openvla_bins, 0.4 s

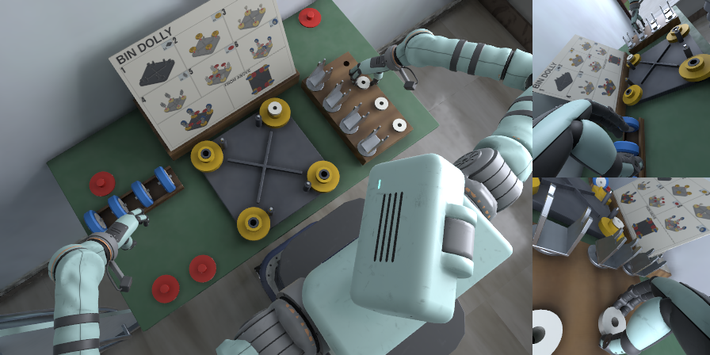R 280 -274 1151, 0 27 96, -98 -18 5, 33, tips 12 16 105, 20 60 106, 6 62 106. L -287 123 898, 0 26 97, -35 90 -24, 36, tips 13 -15 104, 20 -64 105, 6 -63 105. Base. Camera 1089, 0 -26 -96

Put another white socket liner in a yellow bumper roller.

128 128 127 128 128 128 47 129 143 123 127 120 126 127 121 125 128 128 128 128 128 128 114 128 128 128 128 128 128 128 128 128 128 128 128
